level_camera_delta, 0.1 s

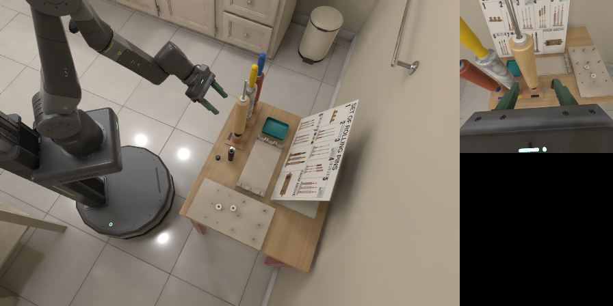R -4 811 529, 68 68 -29, -39 0 -92, 66. Base. Camera 1092, 4 92 38, 100 -4 0

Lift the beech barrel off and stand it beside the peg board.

R529488508500500499500 B500500500
